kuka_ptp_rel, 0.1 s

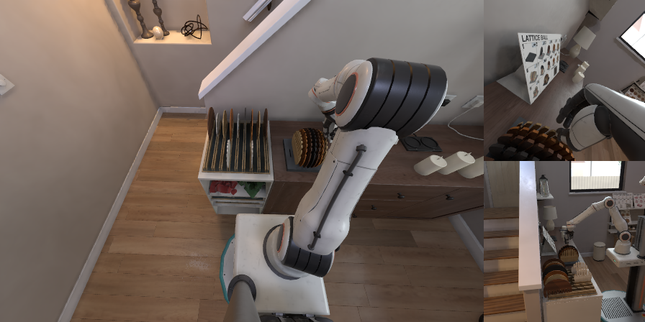R joints 15 22 105 -67 63 89, 583 -275 192, -1 -4 -100, 0 -100 4, 8, tips 21 52 176, 34 81 178, 9 81 178, -14 58 93, -30 56 82. Torso joints 578. Base. Camera 11 158 811, 54 2 -84, 3 -100 0

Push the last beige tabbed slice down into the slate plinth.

PTP_REL {A1 0.02, A2 0.07, A3 -0.08, A4 0.00, A5 -0.01, A6 -0.02}
GRIP(8.8)
SET_little({little_x 0.0, little_y -1.0, little_z 0.7})
